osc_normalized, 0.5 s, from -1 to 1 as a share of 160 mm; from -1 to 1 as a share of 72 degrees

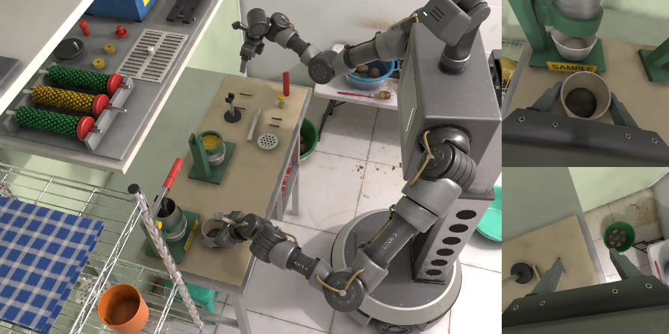R 661 -455 104, 25 -8 -96, -29 -96 0, 86. L 680 272 54, 72 -27 -64, -35 -94 -1, 81. Base. Camera 379 970 1371, 13 -58 -80, -99 -12 -7

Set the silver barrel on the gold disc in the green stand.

[0.000, 0.000, 0.000, 0.000, 0.000, 0.000, -0.57, 0.000, 0.000, 0.000, 0.000, 0.000, 0.000, -0.21, 0.000, 0.000, 0.000]
